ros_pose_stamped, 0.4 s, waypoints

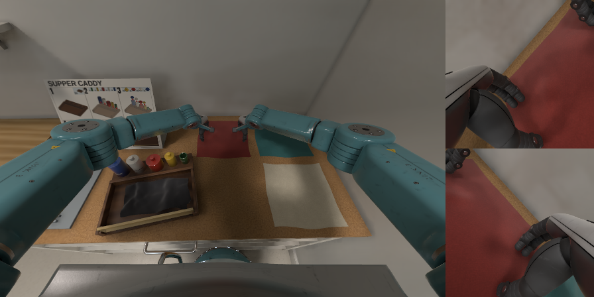R 654 -97 820, 1 1 -100, 99 14 1, 55, tips 15 11 124, 21 82 125, 5 82 125. L 656 94 821, 2 0 -100, -99 14 -2, 56, tips 15 -12 124, 21 -82 126, 4 -82 126. Base. Head 0 52. Camera 143 0 1358, 62 0 -79, 0 -100 0
right_pose: {position: {x: 0.6543, y: -0.0967, z: 0.8201}, orientation: {x: 0.656, y: 0.755, z: 0.004, w: 0.001}}
right_gripper: {position: 0.0553}
right_thumb: {thumb_x: 0.0151, thumb_y: 0.0115, thumb_z: 0.1244}
right_index: {index_x: 0.0209, index_y: 0.0817, index_z: 0.1250}
right_middle: {middle_x: 0.0045, middle_y: 0.0819, middle_z: 0.1255}
left_pose: {position: {x: 0.6559, y: 0.0935, z: 0.8209}, orientation: {x: -0.655, y: 0.755, z: -0.007, w: 0.005}}
left_gripper: {position: 0.0557}
left_thumb: {thumb_x: 0.0152, thumb_y: -0.0115, thumb_z: 0.1244}
left_index: {index_x: 0.0210, index_y: -0.0820, index_z: 0.1256}
left_middle: {middle_x: 0.0039, middle_y: -0.0825, middle_z: 0.1256}
base: {forward: 0.0000, left: 0.0000, turn_left: 0.000}
head: {pan: 0.002, tilt: 0.907}

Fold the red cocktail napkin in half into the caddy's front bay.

right_pose: {position: {x: 0.6545, y: -0.0964, z: 0.8120}, orientation: {x: 0.656, y: 0.755, z: 0.005, w: 0.001}}
right_gripper: {position: 0.0546}
right_thumb: {thumb_x: 0.0153, thumb_y: 0.0117, thumb_z: 0.1244}
right_index: {index_x: 0.0209, index_y: 0.0819, index_z: 0.1250}
right_middle: {middle_x: 0.0046, middle_y: 0.0819, middle_z: 0.1254}
left_pose: {position: {x: 0.6559, y: 0.0935, z: 0.8129}, orientation: {x: -0.660, y: 0.751, z: -0.009, w: 0.008}}
left_gripper: {position: 0.0551}
left_thumb: {thumb_x: 0.0153, thumb_y: -0.0113, thumb_z: 0.1243}
left_index: {index_x: 0.0210, index_y: -0.0822, index_z: 0.1256}
base: {forward: -0.0003, left: 0.0003, turn_left: 0.000}
head: {pan: 0.000, tilt: 0.907}
